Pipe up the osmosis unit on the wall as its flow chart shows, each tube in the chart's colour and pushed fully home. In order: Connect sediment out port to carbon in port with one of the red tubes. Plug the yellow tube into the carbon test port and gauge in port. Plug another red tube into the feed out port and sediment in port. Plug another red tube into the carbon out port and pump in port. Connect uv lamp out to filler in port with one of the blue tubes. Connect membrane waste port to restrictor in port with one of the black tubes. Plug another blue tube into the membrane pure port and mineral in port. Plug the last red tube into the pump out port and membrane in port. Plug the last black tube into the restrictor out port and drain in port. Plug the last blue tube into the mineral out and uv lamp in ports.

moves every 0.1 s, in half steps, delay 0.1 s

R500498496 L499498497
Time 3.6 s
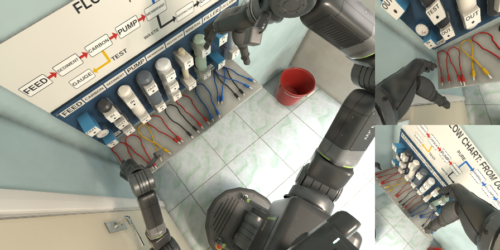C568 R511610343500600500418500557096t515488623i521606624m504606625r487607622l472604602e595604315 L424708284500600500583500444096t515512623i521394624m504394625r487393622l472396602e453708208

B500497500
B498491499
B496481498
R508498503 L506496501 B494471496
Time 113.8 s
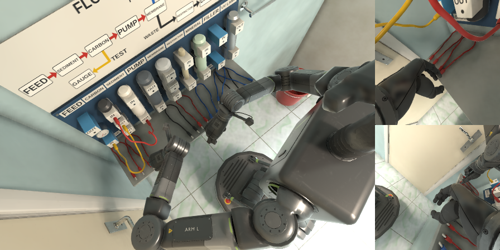C568 R506729322499600500431500427021t515529624i524564625m506565625r490540566l478539560e587701378 L436731298497600506595501532020t515471625i524436625m506435625r490460566l478461560e454659228

R502498501 L462504486490502496500
L479500492
L490498496497500501500
hold
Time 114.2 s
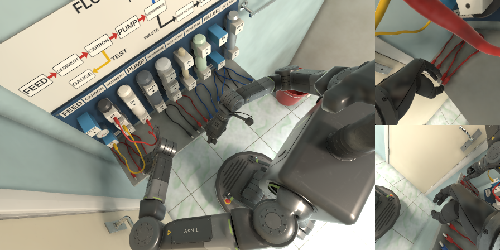C568 R506729322500600500431500427021t515529624i524564625m506565625r490540566l478539560e587700378 L429733295500600500595500530020t515471625i524436625m506435625r490460566l478461560e454658228

hold
hold
L500498500500494500500t500505500i500495500m500495500
L497498501501488498500t500509500i500490500m500490500
L492498502501478498500
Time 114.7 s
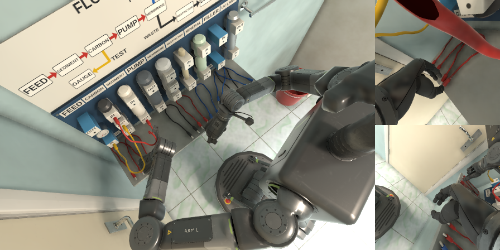C568 R506729323500600500431500427021t515529624i524564625m506565625r490540566l478539560e587700378 L429733295500600500595500532025t515473625i524433625m506433625r490460566l478461560e454659229

L488498504500472500500i500495500m500495500
L485498505499468502500
L488498504500470500500
L491506504502478501500t500501500
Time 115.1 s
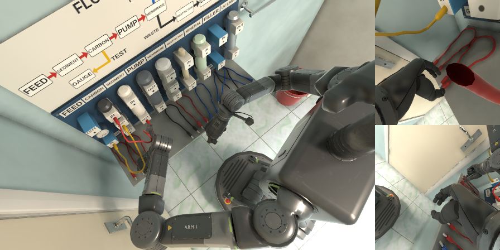C568 R506729323500600500431500427021t515529624i524564625m506565625r490540566l478539560e587700378 L426733296500600500589500546039t515480625i524426626m506426625r490460566l478461560e454660233

L496516500500486500500
L498528499499494502500
L501530498
L503526499
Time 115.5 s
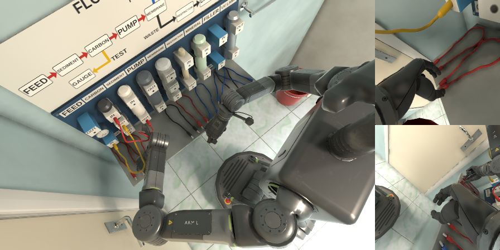C568 R506729323500600500431500427021t515529624i524564625m506565625r490540566l478539560e586700378 L425736296500600500583500556039t515480625i524426626m506426625r490460566l478461560e454662236

L502516501
hold
hold
L503498499
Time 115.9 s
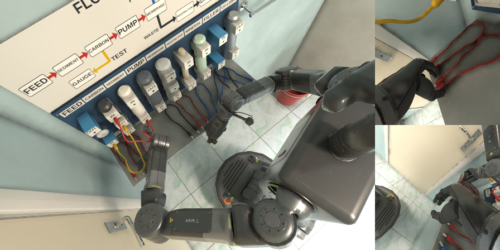C568 R506729323500600500431500427021t515529624i524564625m506565625r490540566l478539560e587700378 L425740296500600500583500556039t515480625i524426626m506426625r490460566l478461560e455664237

Lt500494500i500505500m500505500
hold
Li500505500m500505500
Lt500495500i500506500m500505500
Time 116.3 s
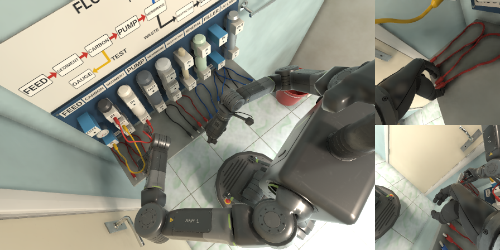C568 R506729323500600500431500427021t515529624i524564625m506565625r490540566l478539560e587700378 L425740296500600500583500556032t515477625i524430626m506429625r490460566l478461560e455664237

Lt500495500i500506500m500505500
Lt500501500i500501500m500505500
Lt500501500m500505500
Lt500494498i500504499m500501499r500500499l500500499
